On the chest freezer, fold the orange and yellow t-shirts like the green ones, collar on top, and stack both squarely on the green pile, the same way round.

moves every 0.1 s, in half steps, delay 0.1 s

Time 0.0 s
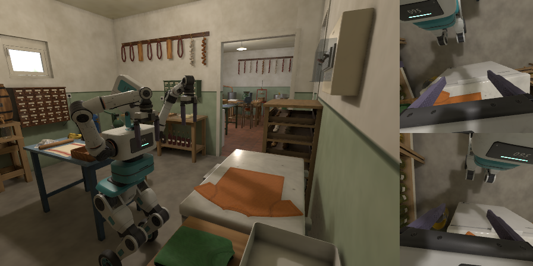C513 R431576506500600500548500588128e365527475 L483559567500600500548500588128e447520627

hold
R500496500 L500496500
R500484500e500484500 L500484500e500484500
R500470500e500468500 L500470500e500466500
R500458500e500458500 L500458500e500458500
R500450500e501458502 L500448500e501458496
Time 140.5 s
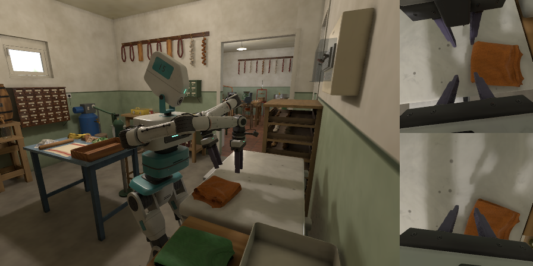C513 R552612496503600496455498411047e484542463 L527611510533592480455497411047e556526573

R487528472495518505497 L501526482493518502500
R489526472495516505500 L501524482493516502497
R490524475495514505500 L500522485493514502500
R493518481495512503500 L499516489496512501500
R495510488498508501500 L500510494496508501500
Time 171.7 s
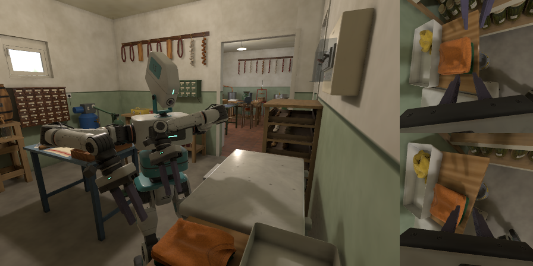C513 R452601385542589484414545524039e360544436 L476599422525585453412540525039e524533491

R476480497503488511500 L534484559507486512500
R476482496504490509500 L534490557507486512500
R480486497502492509500 L532494550508488510500
R487490496500494506500 L521496537507492506500
R492494498501496502500 L512498524503496503500
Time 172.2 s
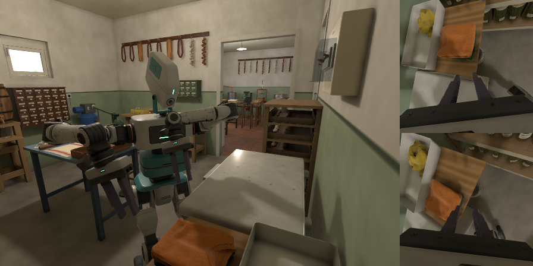C513 R445595384534594490408535515039e363541436 L486595439519590461405527515039e540531500

L508500510
L503500503
hold
hold
B500500501
B500500506
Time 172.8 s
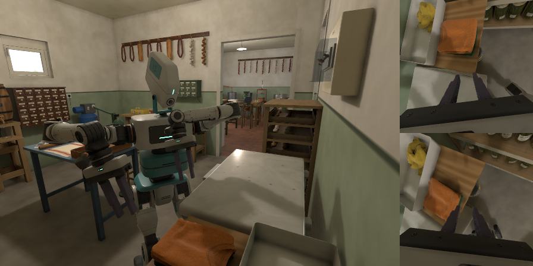C513 R445594384534594491407535514039e363541435 L487595441519591462405526514039e541531501

B500500517
R500500500 B500500529
R502500501499498502500 B500500541
L502500501 B500500551
R502500501 B500500559
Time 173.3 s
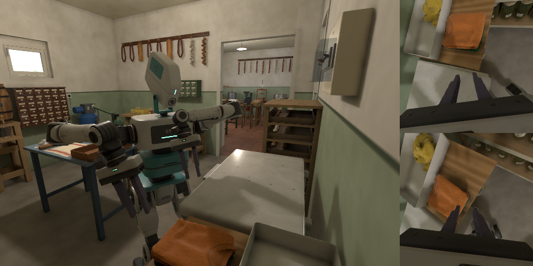C513 R458594385534594494406534506039e373541429 L495595445522591464404526506039e544531509

R502500501 B500500565
R502500501 L500500500500498500500 B500500571
R502500501 B500500574
L501500502 B500500575
B500500574
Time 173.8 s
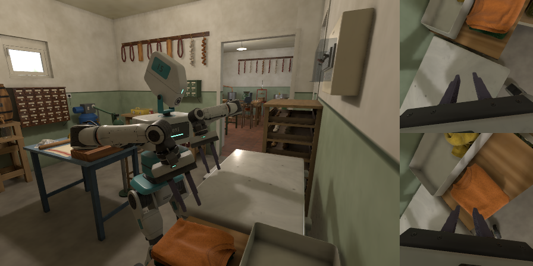C513 R498594395534594503408534481039e405541416 L519595462531591471405526481039e549531537

B500500571
B500500567
B500500560
B500500551
L499500498 B500500541
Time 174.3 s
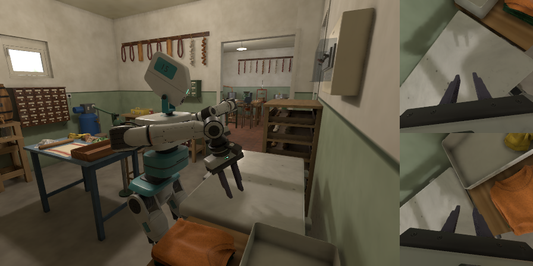C513 R536594415532594512416534457039e440541411 L537595486537591480414526456039e547531566

R499500498 B500500531
B500500519
R499500498 B500500508
R497500497 L499500498500502500500
hold
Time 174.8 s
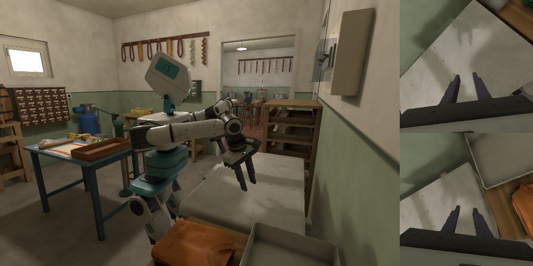C513 R548594426530594515421534449039e453541411 L543595496539591484419526447039e544531577

hold
hold
R498500493498500499503
R494498484496500499504
R488498470494500498500
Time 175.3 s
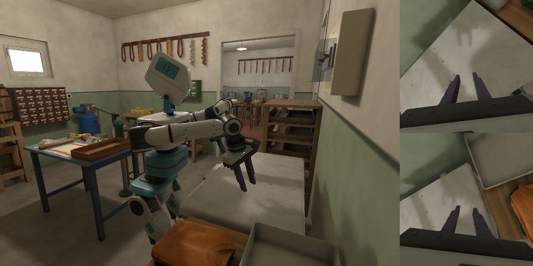C513 R547594424531594514421534449039e452541411 L542595496539591484418526448039e544531577

R481498455490502499506
R477496442488502499500
R472494428485502496500
R469496417481502495500
R467498410478502496503
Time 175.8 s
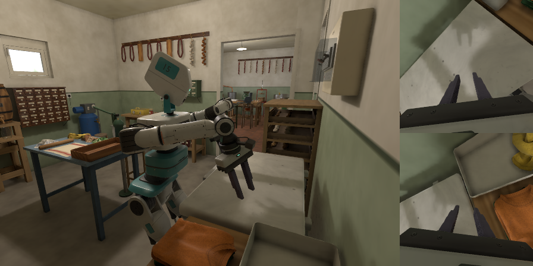C513 R540593406534594501421529446045e443543408 L542595496539591484418526448039e544531577

R467500408478502498500
R469500409478502496500e464506494
R471502411478502496500e466506495
R471504415478502496503e468510495
R475506416478502496500
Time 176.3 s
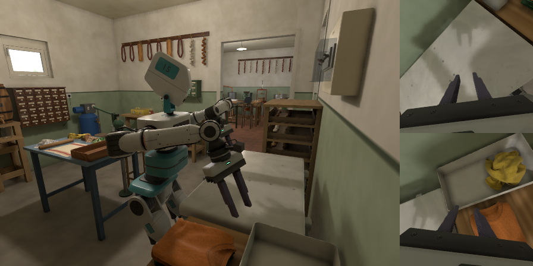C513 R533593383537591483421521442051e435545407 L542594496539591484418526448039e544531577

R479508419476502496500
R480510422476502496500
R482512422478502496503
R483512425479502494500
R485514427477502494500
